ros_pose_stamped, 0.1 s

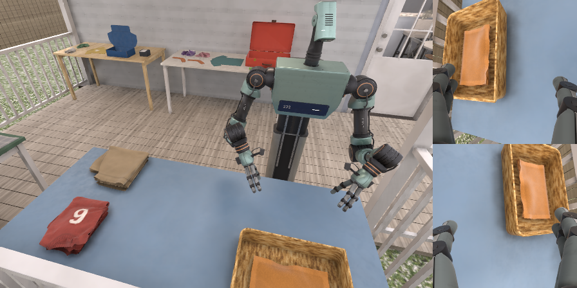R 485 -164 1042, 37 52 -77, 91 -3 42, 126, tips 0 -75 145, 12 74 146, -12 74 146. L 497 158 1043, 34 -54 -77, -91 4 -42, 126, tips 0 76 145, 12 -74 146, -12 -74 146. Base. Camera 1211 -180 1761, -78 -18 -59, -23 97 1
right_pose: {position: {x: 0.4851, y: -0.1644, z: 1.0416}, orientation: {x: -0.634, y: -0.696, z: -0.336, w: 0.038}}
right_gripper: {position: 0.1261}
right_thumb: {thumb_x: 0.0000, thumb_y: -0.0749, thumb_z: 0.1451}
right_index: {index_x: 0.0115, index_y: 0.0740, index_z: 0.1464}
right_middle: {middle_x: -0.0115, middle_y: 0.0738, middle_z: 0.1463}
left_pose: {position: {x: 0.4968, y: 0.1580, z: 1.0430}, orientation: {x: 0.607, y: -0.718, z: 0.337, w: 0.050}}
left_gripper: {position: 0.1261}
left_thumb: {thumb_x: 0.0000, thumb_y: 0.0757, thumb_z: 0.1450}
left_index: {index_x: 0.0115, index_y: -0.0739, index_z: 0.1464}
left_middle: {middle_x: -0.0115, middle_y: -0.0742, middle_z: 0.1464}
base: {forward: 0.0000, left: 0.0000, turn_left: 0.000}

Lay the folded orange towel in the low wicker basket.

right_pose: {position: {x: 0.4846, y: -0.1642, z: 1.0420}, orientation: {x: -0.634, y: -0.696, z: -0.336, w: 0.038}}
right_thumb: {thumb_x: 0.0000, thumb_y: -0.0750, thumb_z: 0.1451}
right_index: {index_x: 0.0115, index_y: 0.0736, index_z: 0.1460}
right_middle: {middle_x: -0.0115, middle_y: 0.0732, middle_z: 0.1465}
left_pose: {position: {x: 0.4964, y: 0.1582, z: 1.0434}, orientation: {x: 0.607, y: -0.718, z: 0.337, w: 0.050}}
left_gripper: {position: 0.1255}
left_thumb: {thumb_x: 0.0000, thumb_y: 0.0756, thumb_z: 0.1451}
left_index: {index_x: 0.0115, index_y: -0.0743, index_z: 0.1463}
left_middle: {middle_x: -0.0115, middle_y: -0.0736, middle_z: 0.1462}
base: {forward: -0.0575, left: -0.0062, turn_left: -0.006}
